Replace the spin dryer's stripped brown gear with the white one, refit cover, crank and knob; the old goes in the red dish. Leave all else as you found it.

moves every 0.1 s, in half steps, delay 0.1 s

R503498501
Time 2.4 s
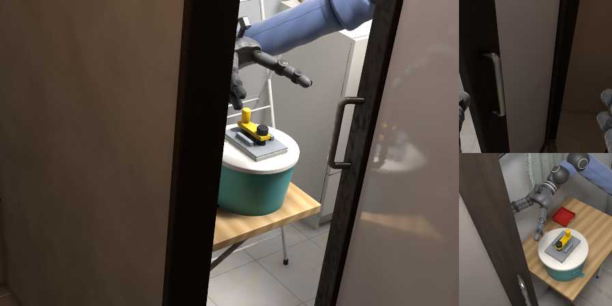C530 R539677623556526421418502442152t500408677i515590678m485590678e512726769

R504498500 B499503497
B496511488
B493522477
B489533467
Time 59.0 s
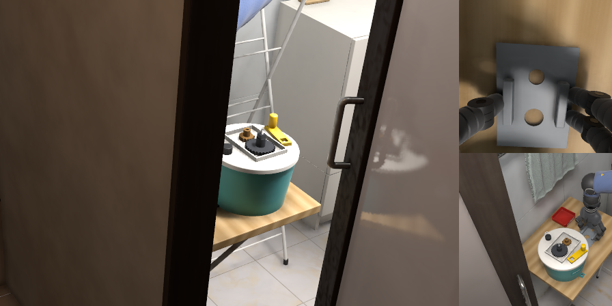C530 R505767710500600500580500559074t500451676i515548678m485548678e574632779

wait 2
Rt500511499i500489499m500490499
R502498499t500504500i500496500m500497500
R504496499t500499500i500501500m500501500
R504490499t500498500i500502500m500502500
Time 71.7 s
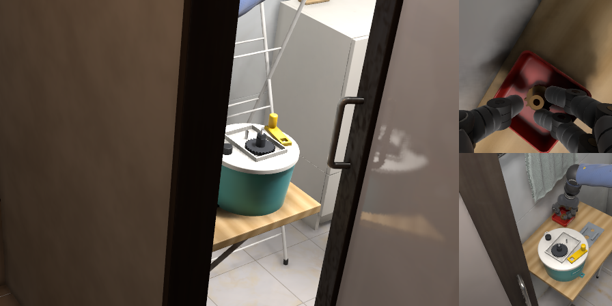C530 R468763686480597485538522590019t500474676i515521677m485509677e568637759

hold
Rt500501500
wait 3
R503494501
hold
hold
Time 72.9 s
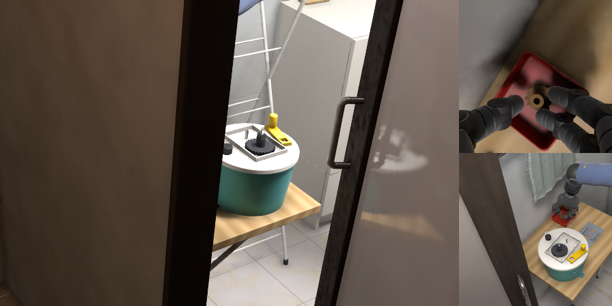C530 R468761686480597485538522590022t500474676i515524678m485515677e568636760

R521442482479488489500
R540458459467484485500
R557478440459482481500
R562494432456480480500
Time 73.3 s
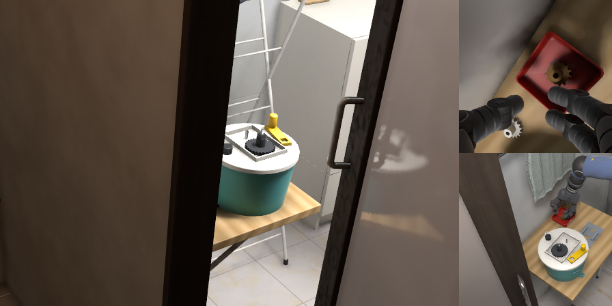C530 R474752679491593465532536588027t500474676i515524678m485524678e570634767

R562500432459480481500
R551500447467484487500
R534498466478490491500
R519498482487494494500
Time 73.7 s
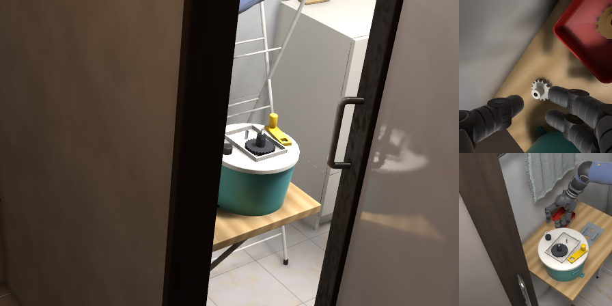C530 R486751666507582443527554580027t500474676i515524678m485524678e571643773

R510498492
hold
hold
R504498492507496508500m500501500
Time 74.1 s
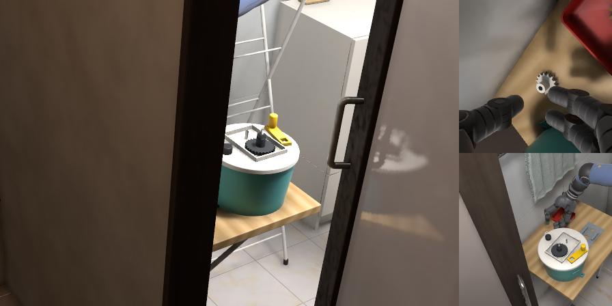C530 R487751665509579440526556578027t500474676i515524678m485524678e571645774

R507502485519492516500
R511506472531486525500
R513512465538482533500
R514514463544480537500e482446417
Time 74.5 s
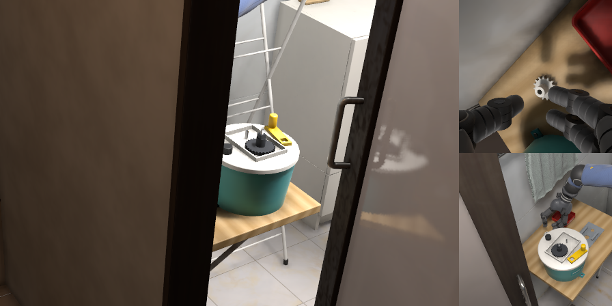C530 R488754661502589454512546588027t500474676i515524678m485524678e570640769

R513516467544480537500
R511522477539482530500
R506532487532486524500
R504532494518492515500
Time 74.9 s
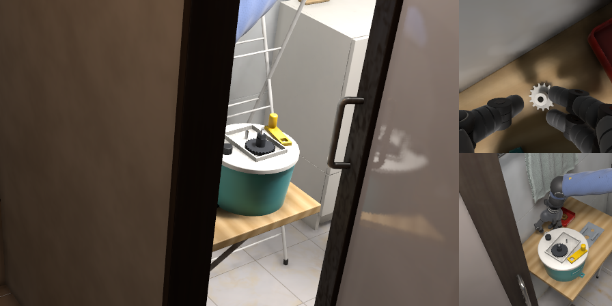C530 R490759656484597480491518598027t500474676i515524678m485525678e567630753

R503524497
R502510499
R502500499
R504496499
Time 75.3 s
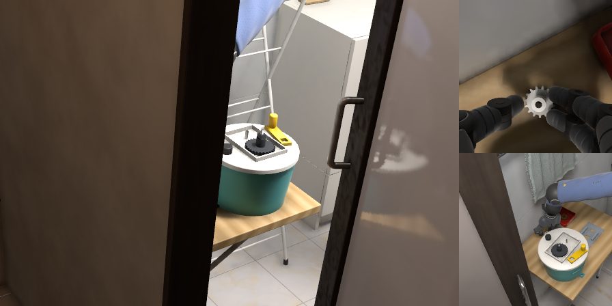C530 R490764655480597485488513598027t500474676i515524678m485525678e566631747

hold
Rt500504500i500496500m500497500
R503498501502500499500i500495500m500496500
Rt500504500
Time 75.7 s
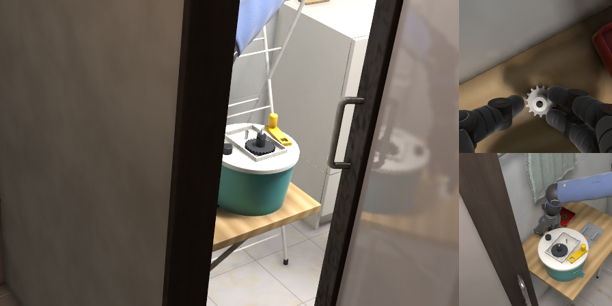C530 R490764655480597485488513598024t500476676i515523678m485523678e566631747

R502496499t500504500i500495500m500496500
Rt500504500i500495500m500496500
Rt500504500i500495500
Rt500504500i500495500m500496500
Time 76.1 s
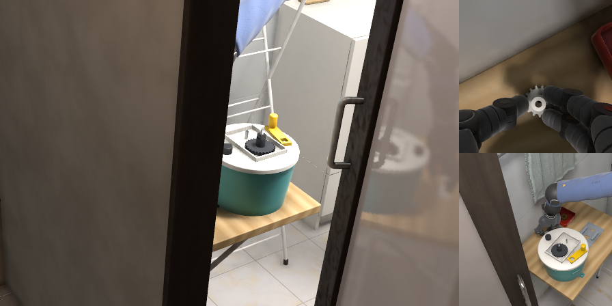C530 R490764656481597486488512599014t500481676i515517678m485519678e566631746

Rt500504500i500495500m500496500
Rt500504500i500495500
Rt500499500i500500499m500496500
Rm500500501
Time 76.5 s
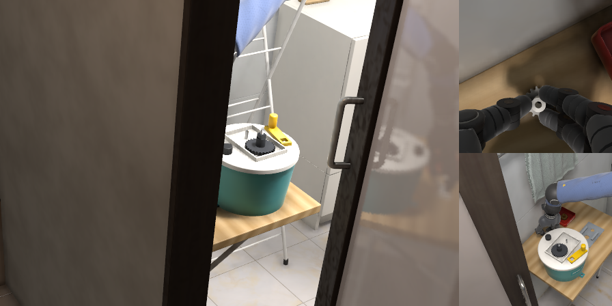C530 R490764656481597486488512599007t500485677i515513679m485515678e566631746

Rt500504499i500497499m500499500
Rt500508497i500494498m500496498
Rt500506498i500495499m500497498
R502494499t500506498i500495499
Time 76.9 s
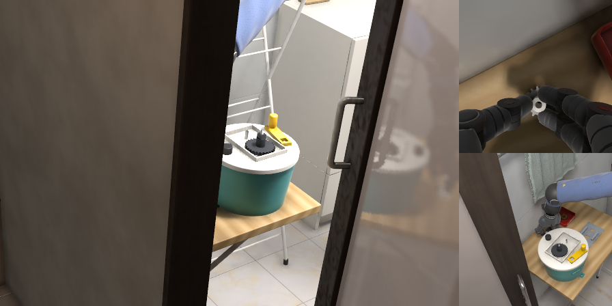C530 R490764656481597486488512599004t500486676i515511677m485514678e566631746

R502482499m500496499
R503466503500502500500
R511446519493510503500
R518432538483518506500
